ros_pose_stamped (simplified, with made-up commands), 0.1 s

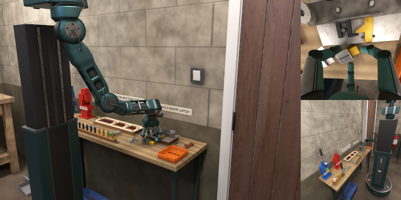R 166 433 36, -10 11 -99, 76 -63 -15, 56, tips 0 -37 152, 31 18 152, -31 18 152. Base. Camera 927 -655 577, -56 80 -23, 82 57 -1
pose: {position: {x: 0.1661, y: 0.4328, z: 0.0361}, orientation: {x: -0.904, y: -0.421, z: 0.023, w: 0.073}}
gripper: {position: 0.0560}
thumb: {thumb_x: 0.0000, thumb_y: -0.0366, thumb_z: 0.1522}
index: {index_x: 0.0314, index_y: 0.0181, index_z: 0.1525}
middle: {middle_x: -0.0312, middle_y: 0.0180, middle_z: 0.1524}
base: {forward: 0.0000, left: 0.0000, turn_left: 0.000}

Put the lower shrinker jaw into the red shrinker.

pose: {position: {x: 0.1667, y: 0.4331, z: 0.0260}, orientation: {x: -0.904, y: -0.421, z: 0.023, w: 0.074}}
gripper: {position: 0.0565}
thumb: {thumb_x: 0.0000, thumb_y: -0.0368, thumb_z: 0.1522}
index: {index_x: 0.0318, index_y: 0.0183, index_z: 0.1525}
middle: {middle_x: -0.0315, middle_y: 0.0182, middle_z: 0.1525}
